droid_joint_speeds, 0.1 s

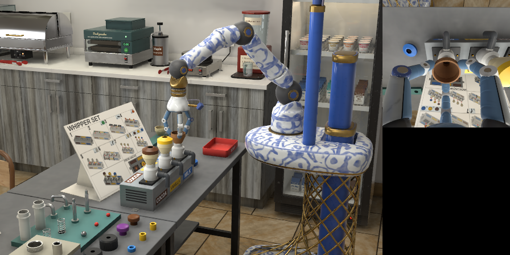R joints -33 34 21 85 -13 62 -3, 413 384 191, 1 1 -100, 51 86 2, 52, tips 0 -34 146, 30 17 146, -30 16 145. Torso joints 539. Base. Camera -369 2273 818, 34 -89 -28, -93 -36 0

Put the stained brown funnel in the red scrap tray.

[0.00, -0.03, 0.01, -0.04, 0.01, 0.07, -0.01, 0.75, 0.000, -0.009, 0.018, 0.011, 0.013, 0.028, -0.014, 0.010, 0.028, 0.000, 0.000, 0.000, 0.00]
